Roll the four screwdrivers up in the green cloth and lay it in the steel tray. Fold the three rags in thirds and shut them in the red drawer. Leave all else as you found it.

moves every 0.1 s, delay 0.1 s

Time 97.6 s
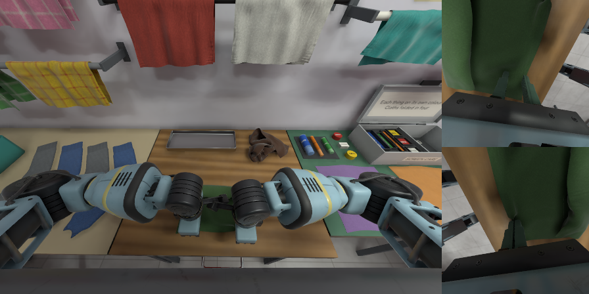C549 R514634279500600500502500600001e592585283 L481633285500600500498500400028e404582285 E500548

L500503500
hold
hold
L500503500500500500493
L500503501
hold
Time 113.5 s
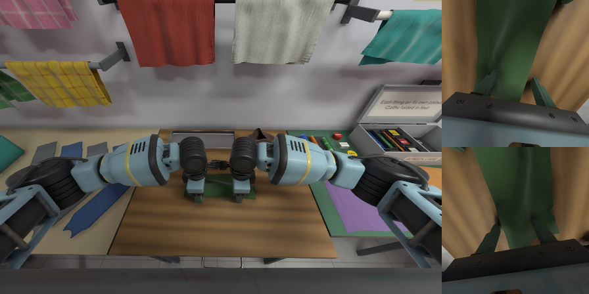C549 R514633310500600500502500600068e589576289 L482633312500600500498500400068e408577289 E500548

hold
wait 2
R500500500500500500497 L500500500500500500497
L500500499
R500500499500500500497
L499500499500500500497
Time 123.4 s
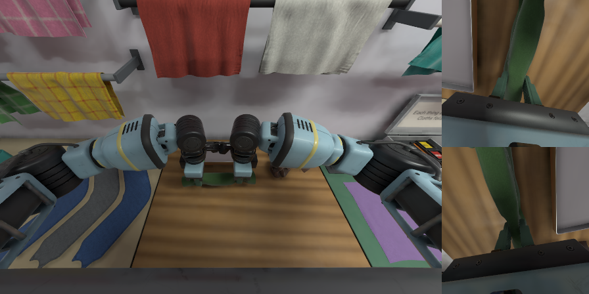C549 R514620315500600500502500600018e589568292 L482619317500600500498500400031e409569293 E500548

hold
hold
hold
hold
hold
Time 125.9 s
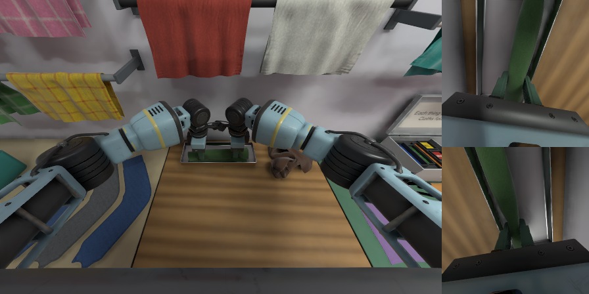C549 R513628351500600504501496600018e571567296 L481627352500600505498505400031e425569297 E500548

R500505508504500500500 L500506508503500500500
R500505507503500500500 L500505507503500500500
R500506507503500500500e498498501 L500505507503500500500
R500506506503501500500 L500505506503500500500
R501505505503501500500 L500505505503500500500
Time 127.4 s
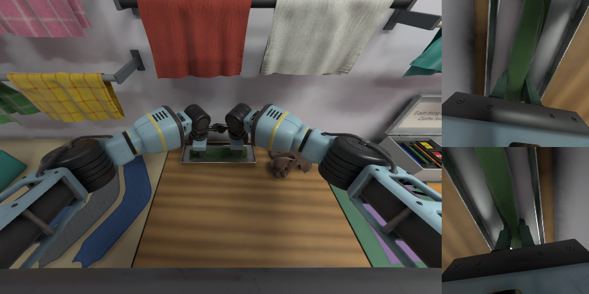C549 R513632356500599514502486599018e571568296 L481631357501599514498514401031e426570297 E500548

hold
R500499499500500500518 L500499500500500500514
hold
R500499498500500500519 L500499500500500500516
R500499497
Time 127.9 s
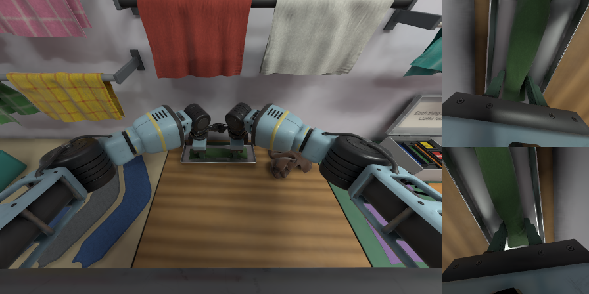C549 R513631356500599514502486599043e571568296 L481631357500599514498514401050e425569297 E500548

R500499497500500500505 L500499500
R500498497 L500499500
R500497497 L500498500
R500494498 L500496500
R500492498 L500493499500500500503
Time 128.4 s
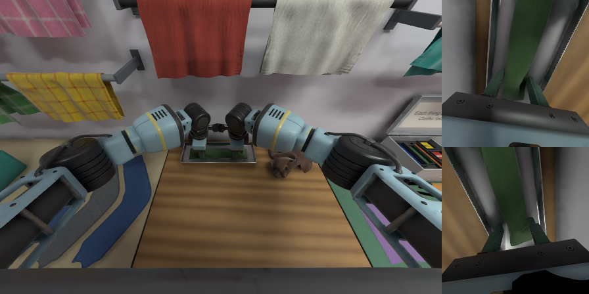C549 R513630354500599514501486599052e573568296 L481630357500599514498514401050e425569297 E500548

R500489498 L499489498
R500487498 L499487497
R500487498 L500487497
R500490497 L500489496
R500491495 L499491494
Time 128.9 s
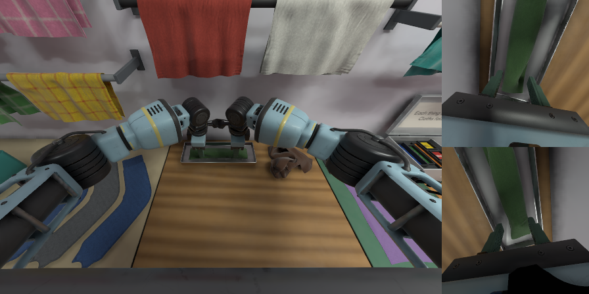C549 R513624353500599514502486599052e575565296 L481623356500599514498514401053e423566297 E500548

R500492493501500500500 L497492491501500500500
R502493489503500500500 L494493488503500500500
R503494485504500499503 L492494484504500500500
R504495481505500499500 L489494480504500500500
R504495478506500500500 L487494477505500500503
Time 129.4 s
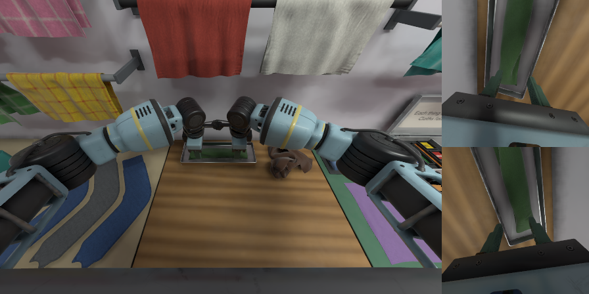C549 R514620347501598519501481598055e579564295 L478620349501598518498518402053e416566296 E500548

R505496475506500500500 L485495473507500500500e468498489
R506496472507500500503 L483496470508500500503
R506497468508500500500e522500493 L481496467508500500500
R507498466509500499500e520500492 L479496465508500500500
R507499464510500499500e518502492 L478497462509500500500
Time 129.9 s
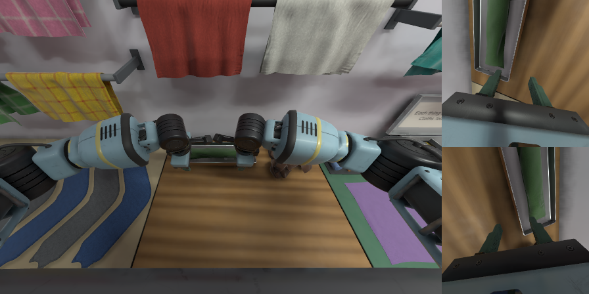C549 R518618330501594534502466594058e593565291 L468617332501594534499534406058e395566287 E500548

R506499465509500500500 L479498464509500500500
R504500477505500500500 L487500476506500500500
R502499493502500500500 L495500492502500500503
hold
R500501501
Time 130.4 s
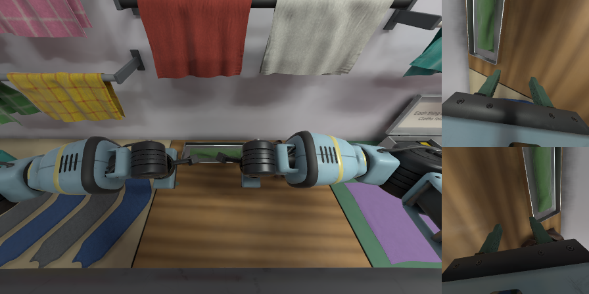C549 R520617320500591543502457590058e597567289 L461617322501591542499542409061e386567281 E500548

hold
hold
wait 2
E500491
E500467
E500434
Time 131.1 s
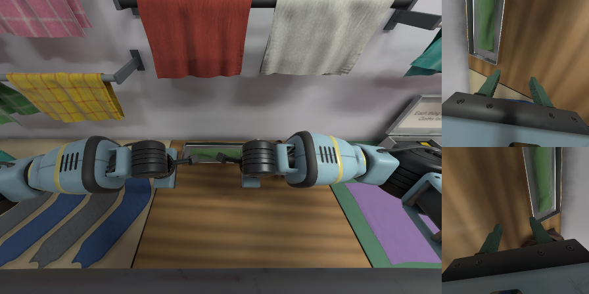C548 R519617320500591542502458591058e597567289 L462617322501591542499542409061e386567281 E500548

E500406
E500393
E500403
E500431
hold
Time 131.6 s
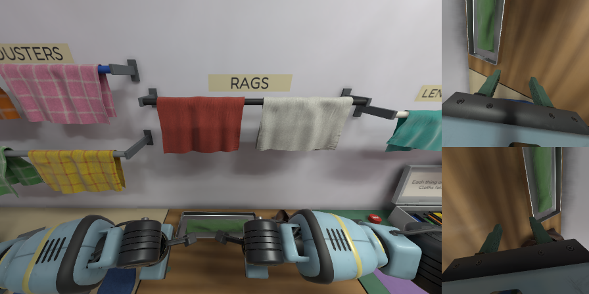C523 R519627318500591542502458591058e597577286 L461626319501591542499542409061e386577278 E500522

hold
hold
hold
hold
hold
R498494504507500500500 L500494504507500500497
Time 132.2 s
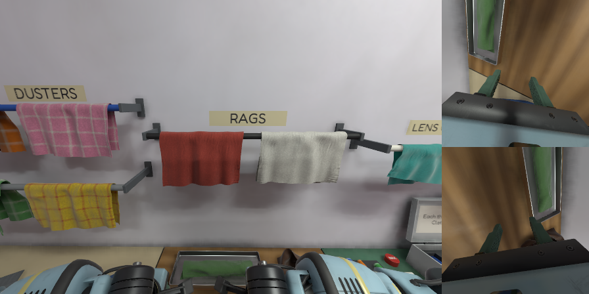C516 R519630318500591542502458591058e597580287 L461629320501591542499542409061e386580278 E500515

R496488508513500499497 L500488508513500500500
R494485509516500499500 L499485509516500501500
R494485510516500500500 L499485509516500500497
R495485510516500500500 L500485510516500500500
R496485510517500500497 L500485510516500500497
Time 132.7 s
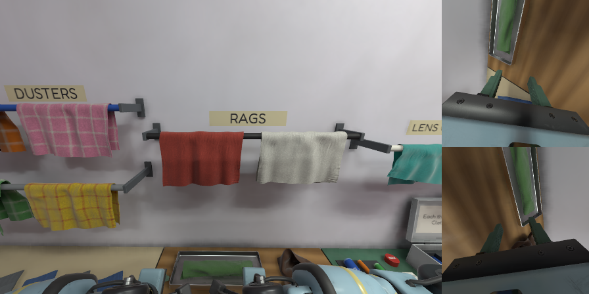C516 R517623323501576565502435576055e595579288 L461622324500576565499565424055e385580277 E500515

R495485509517500499500 L500485509516500500500
R495484509516500500500 L499485509517500500500
R496484509516500500500 L499484509517500500500
R496484509516500500497 L499484508516500500497e499500499
R496484508516500499500e493495504 L500484508516500500500
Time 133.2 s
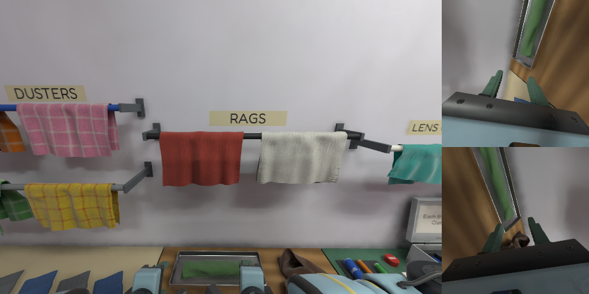C516 R515615327501555583501417555049e592578289 L461614329501555583499583445049e384582276 E500515

R496483508516499499497e493494504 L500483509516500500500
R496483508516500499500e494495504 L500484508516500501500
R497483508516500500500 L500484508516500500497
R496483508516500500500 L500483508516500500500
R497484508516500500497 L499483508516500500500
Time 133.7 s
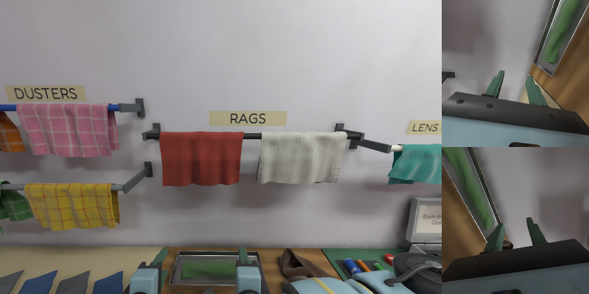C516 R512605332501526597501403526046e588576291 L461605333500526597499597474046e384583275 E500515

R497482508516500500500 L500482508516500500500
R497482507516500499500 L500483507516500500497
R497482507516500499500 L500482507516500500500
R498482508517500500500e493494503 L500482507516500500500
R498481507516500500500e493494503 L500481507516500500500
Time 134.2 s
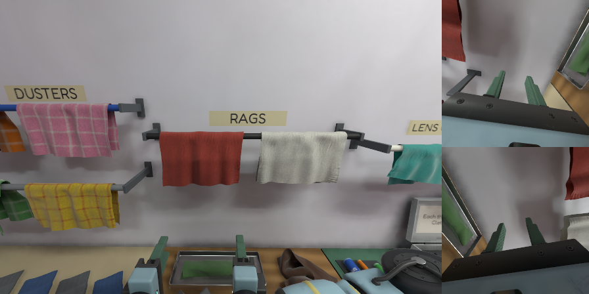C516 R511597335501499600500400499043e585575292 L461596337500499600500600501043e385585275 E500515

R497481507516500500497e496501501 L501481507516501500497
R497481507516500499500e499508499 L500481507517501500500
R498481507516500499500e500511498 L500481507517500500500
R498482506516500500500e500511497 L500481507516500500500e505498505
R498480506516500500497e500510497 L500480507516500500497e505497506
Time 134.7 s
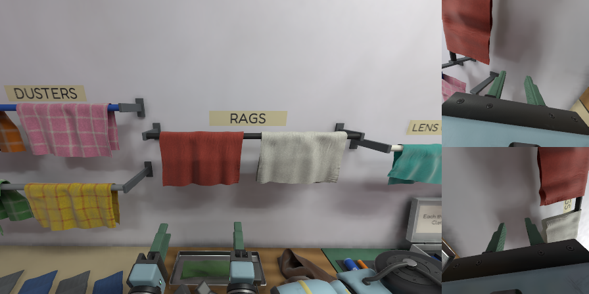C516 R510586339501469595500405469040e583577293 L461586341501469595500595531040e386585276 E500515

R498480506516499499500e500509497 L500480506516500500500e506498505
R498481506516499499500e500510498 L500481506516500500500e506500505
R499479506516500500500e499509498 L500479506516500500500e506498506
R498480506516500500500e498509498 L500480506516500500500e507498506
R498479506516500499500e497507498 L500478506516500500500e508497506
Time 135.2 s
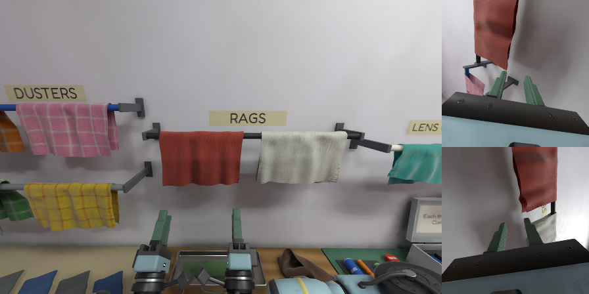C516 R509575342501443582500418443037e583582291 L461575344501443582500582557037e389584279 E500515

R499481505515500499497e497507498 L500481505514500500497e507497506
R499488503510500500500e498504499 L500488503509500500497
hold
hold
hold
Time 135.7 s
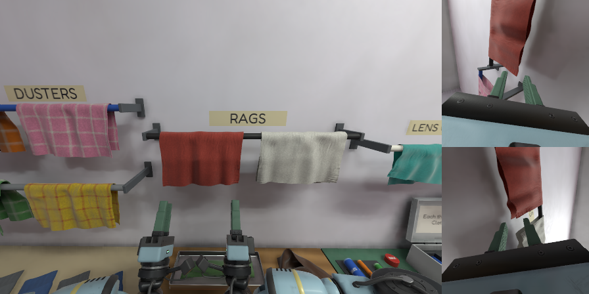C516 R508569344501429570499430429034e581585291 L461568346501429571500571571034e392583281 E500515

hold
hold
R499496506505500500500 L500498506505500500500
R498493512510500500497 L501496513511500500497
R497492515512500499500 L502496516512500500500
R497493513511500499500 L502496514511501500500
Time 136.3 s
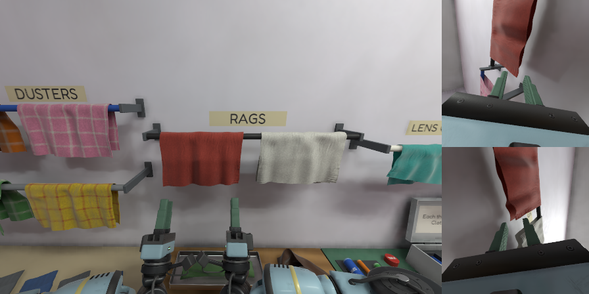C515 R508568347501424565499435424031e579584292 L461567349500424565500565576031e395584283 E500515

R498492510510500500500 L501494511510500500500
R499491508508500500500 L500493509508500500500
R499491507506500500500 L501493507506500500500
R499491504504500500500 L501493504504500500500
R500491502 L500493502
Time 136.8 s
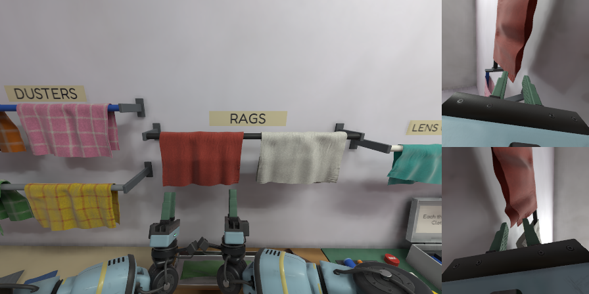C516 R506563353500414551499449414031e572583293 L462564354500414551501551586031e402584286 E500515

R500490500 L499492501
R500490500 L500491500
R500491500 L500491499
R500490500 L500491500e498492502
R500489499e502491502 L500490500
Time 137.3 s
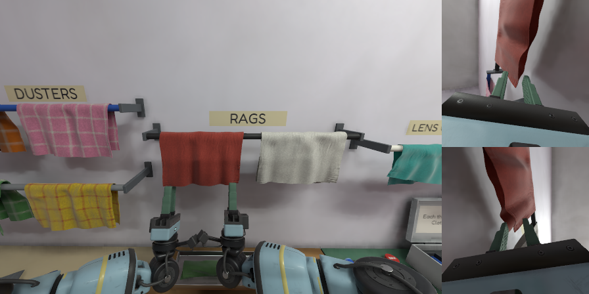C516 R506559353500413550499450413031e573581293 L462560355500413550501550587031e401583287 E500515

R500489499 L500489499
R500490499 L500489499
R500495499 L500493499
hold
R500500500
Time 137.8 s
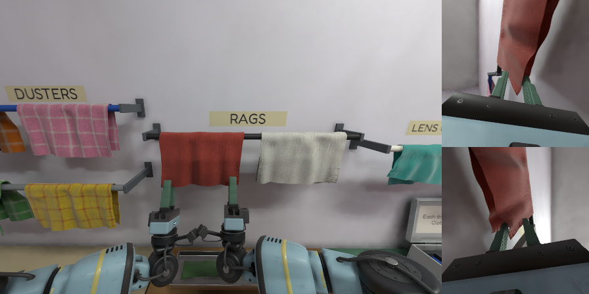C516 R506554352500413550499450413031e575578294 L462555354500413550501550587031e400579287 E500515

hold
hold
hold
hold
hold
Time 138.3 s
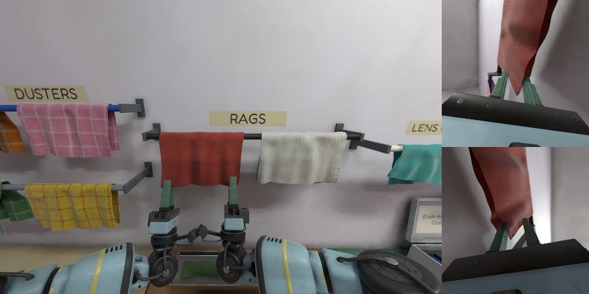C516 R506554352500413550499450413031e575578294 L462555354500413550501550587031e400579287 E500515

hold
hold
hold
hold
hold
